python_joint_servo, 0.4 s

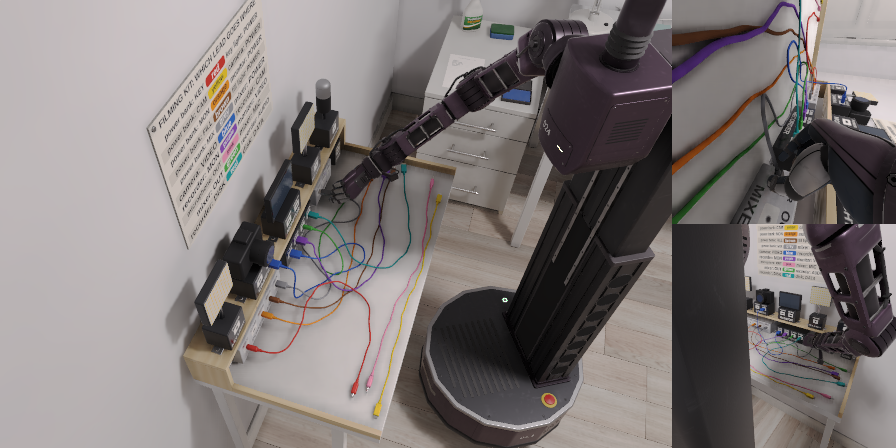R joints 9 38 -34 67 -13 3 -11, 510 -299 819, 69 -39 -60, 50 87 0, 12, tips 12 22 104, 12 57 106, 6 36 62, -8 34 56, -18 33 49. Torso joints 825. Base. Camera 717 762 2048, -12 -61 -78, -98 20 0
arm.servo_j([0.154, 0.659, -0.596, 1.163, -0.236, 0.048, -0.184])
arm.gripper.move(0.012)
arm.move_thumb(0.012, 0.022, 0.104)
arm.move_index(0.012, 0.057, 0.106)
arm.move_middle(0.006, 0.036, 0.062)
arm.move_ring(-0.008, 0.034, 0.056)
arm.move_little(-0.018, 0.033, 0.049)
torso.move(0.825)
base.move(0.000, 0.000, 0.000)

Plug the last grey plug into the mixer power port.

arm.servo_j([0.158, 0.660, -0.596, 1.152, -0.235, 0.058, -0.183])
arm.gripper.move(0.011)
arm.move_thumb(0.013, 0.022, 0.104)
arm.move_middle(0.005, 0.036, 0.061)
